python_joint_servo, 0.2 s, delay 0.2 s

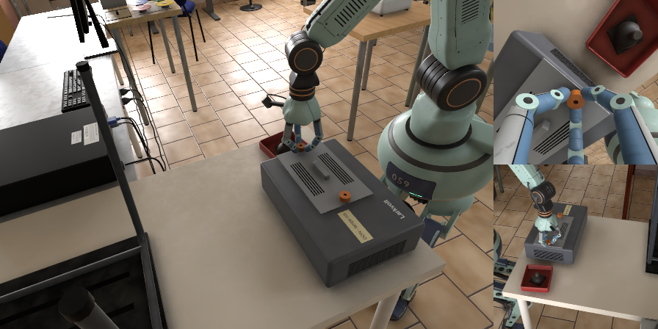R joints 34 3 124 9 44 147, 291 -199 121, 0 0 -100, -99 12 0, 18, tips 0 -17 147, 15 8 147, -15 8 146. Torso joints 138. Base. Camera 825 254 664, -46 -60 -65, -74 67 -9
arm.servo_j([0.594, 0.044, 2.169, 0.161, 0.761, 2.558])
arm.gripper.move(0.018)
arm.move_thumb(0.000, -0.017, 0.147)
arm.move_index(0.015, 0.008, 0.147)
arm.move_middle(-0.015, 0.008, 0.146)
torso.move(0.138)
base.move(0.000, 0.000, 0.000)

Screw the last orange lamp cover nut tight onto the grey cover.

arm.servo_j([0.594, 0.045, 2.168, 0.161, 0.764, 2.311])
arm.gripper.move(0.019)
arm.move_thumb(0.000, -0.019, 0.147)
arm.move_index(0.017, 0.009, 0.147)
arm.move_middle(-0.017, 0.010, 0.146)
